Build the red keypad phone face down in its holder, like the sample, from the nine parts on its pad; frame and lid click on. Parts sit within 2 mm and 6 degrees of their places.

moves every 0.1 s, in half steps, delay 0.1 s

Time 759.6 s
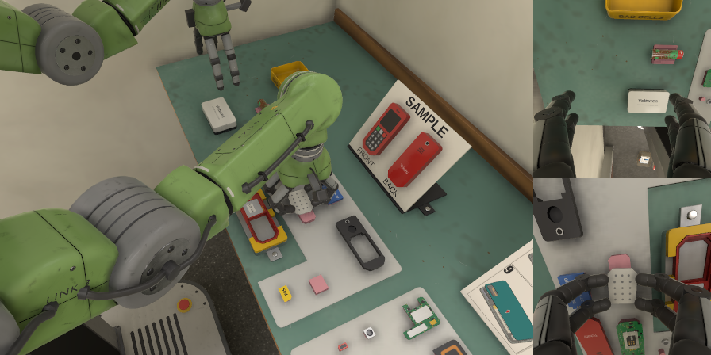C553 R510649354500600499405500469032t518476632i518524631m482524632r482477632e464577293 L465625433500600500541500409126t518574647i518426647m482426647r482574647e417576374

Rt500503497
R499498499r500506497
R499492499t500504498i500494498m500493497r500507497
R493484493500498500500t500505498i500493497r500508496
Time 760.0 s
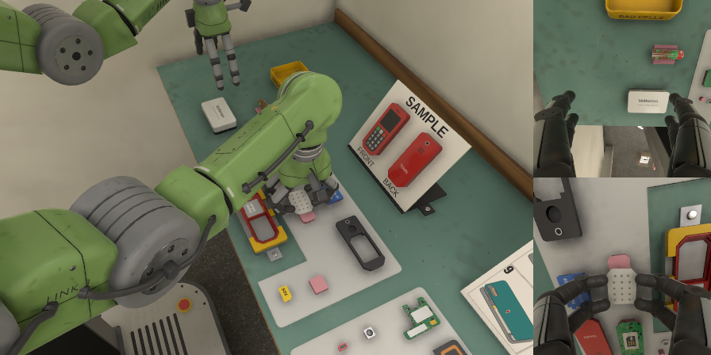C553 R510649354500600499405500469032t518476630i518524631m482524631r482476631e464577293 L465625433500600500541500409126t518574647i518426647m482426647r482574647e417576374

R482476484i500492497m500491496r500509496
R463476469500494500500
R439484451500490500500
R429494441501488501500
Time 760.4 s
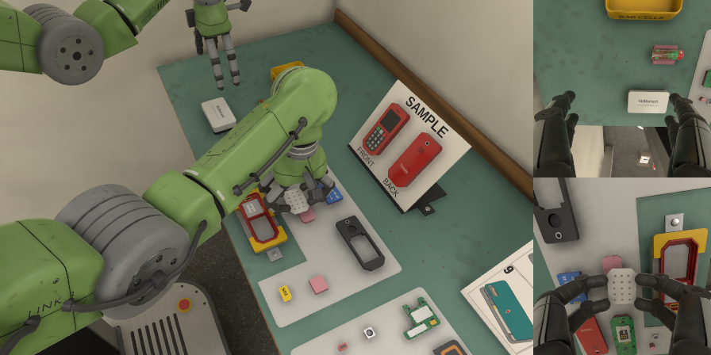C553 R505645349501600499406500466032t518476631i518524631m482524631r482476631e457578285 L466625433500600500541500409126t518574647i518426647m482426647r482574647e417576374

R435500444501488501500
R451504459500490500500
R470510476499494501500
R488510489
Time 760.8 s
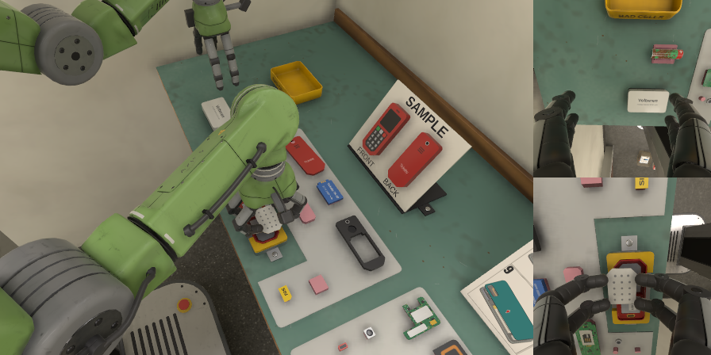C553 R493645339501600500409501459032t518476631i518524631m482524631r482476631e449579275 L465625433500600500541500409126t518574647i518426647m482426647r482574647e417576374

R496508496
R499506499
hold
R497500497
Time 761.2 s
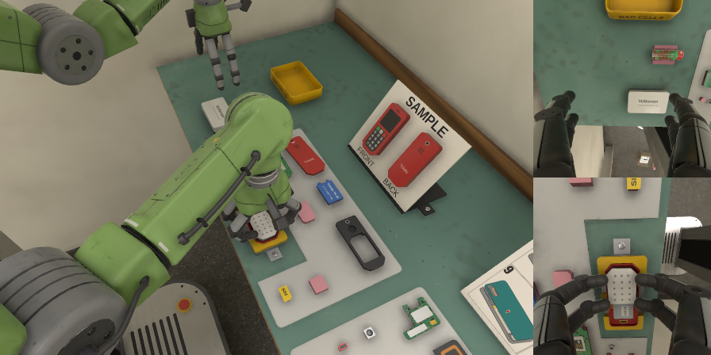C553 R492647339500600500409500459032t518476631i518524631m482524631r482476631e449579275 L466625433500600500541500409126t518574647i518426647m482426647r482574647e417576374

hold
hold
hold
hold
hold
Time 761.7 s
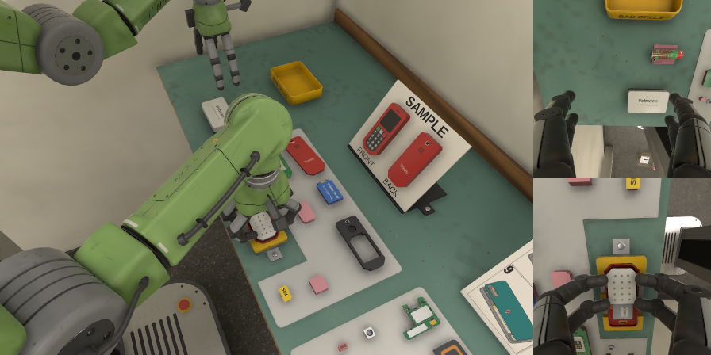C553 R492647339500600500409500459032t518476631i518524631m482524631r482476631e449579275 L465625433500600500541500409126t518574647i518426647m482426647r482574647e417576374

R499500499
R499502499
hold
R500502497
hold
